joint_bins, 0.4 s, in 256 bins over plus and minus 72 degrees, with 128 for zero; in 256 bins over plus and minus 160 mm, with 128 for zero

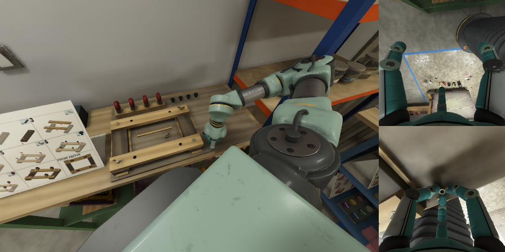R joints 71 83 -103 139 -141 85 29, 260 -365 27, 0 0 -100, -99 -11 0, 12, tips 0 -13 146, 12 9 146, -11 8 146. L joints -11 121 12 122 -89 88 -82, 347 396 282, 0 0 -100, 0 -100 0, 142, tips 0 82 147, 71 -41 147, -71 -41 147. Torso joints 430. Base. Head -42 52. Camera 79 -51 598, 45 -42 -79, -68 -74 0

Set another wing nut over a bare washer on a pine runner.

129 129 129 129 129 130 127 0 128 128 128 128 127 128 128 128 128 128 128 128 128 128 128 128 255 128 128 128 128 128 128 128 128 128 128 128 128 128 128 128
